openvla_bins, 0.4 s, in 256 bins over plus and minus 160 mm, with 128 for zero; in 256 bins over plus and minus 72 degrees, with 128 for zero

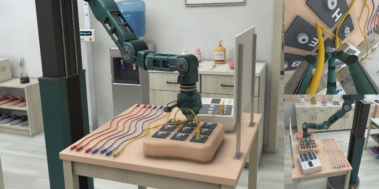R 190 85 1470, 15 58 80, 6 -81 58, 0, tips 0 -7 153, 7 4 153, -7 4 153. Base. Camera 552, -4 -97 -24

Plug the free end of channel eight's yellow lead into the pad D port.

115 101 123 151 156 133 31 128 114 129 141 135 130 116 135 130 128 128 128
